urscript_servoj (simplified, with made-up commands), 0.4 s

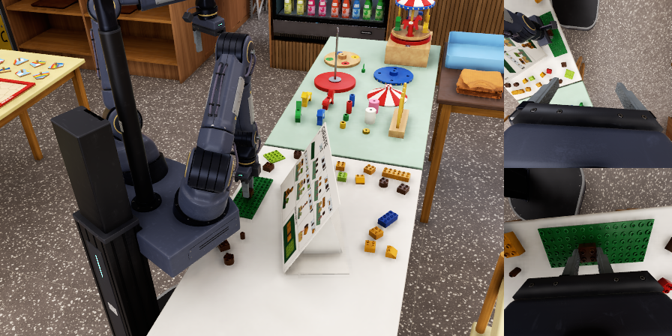R joints -39 58 -20 124 -3 9 96, 327 -66 40, 0 0 -100, 92 40 0, 31. L joints -20 13 4 82 -19 94 24, 416 163 457, 0 0 -100, 0 100 0, 110. Torso joints 550. Base. Camera -621 -1061 1118, 57 58 -58, 69 -72 -5
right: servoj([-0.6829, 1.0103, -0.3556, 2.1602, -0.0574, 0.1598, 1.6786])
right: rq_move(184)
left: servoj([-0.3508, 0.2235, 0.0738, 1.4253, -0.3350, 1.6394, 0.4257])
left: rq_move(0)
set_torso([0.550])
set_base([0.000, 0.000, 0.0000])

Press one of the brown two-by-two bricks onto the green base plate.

right: servoj([-0.6781, 1.0367, -0.3546, 2.1495, -0.0507, 0.1492, 1.6820])
right: rq_move(206)
left: servoj([-0.3510, 0.2226, 0.0740, 1.4263, -0.3349, 1.6391, 0.4261])
set_base([0.000, 0.000, 0.0003])
